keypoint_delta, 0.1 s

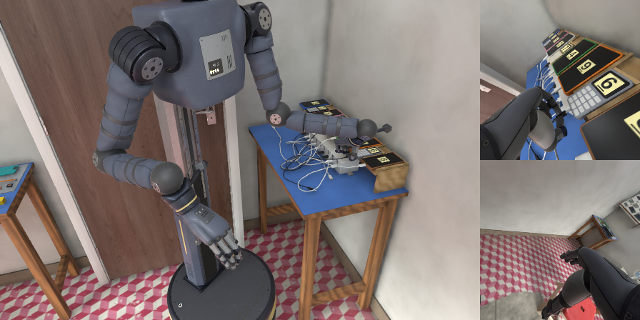R -88 611 548, 0 100 0, 88 0 -48, 96, tips 15 -12 123, 21 106 124, 4 106 125, -13 107 122, -28 104 102. L 398 727 1103, 2 100 4, 26 4 -97, 0, tips 18 -38 105, 19 -55 108, 7 -45 62, -10 -42 56, -22 -41 51. Base. Camera 830, -3 54 84, 100 5 0

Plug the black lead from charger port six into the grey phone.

R500500500t500500500i500500500m500500500r500500500l500500500 L505499501500501500500501500t502486492i503514491m500500500r500500500l501501501
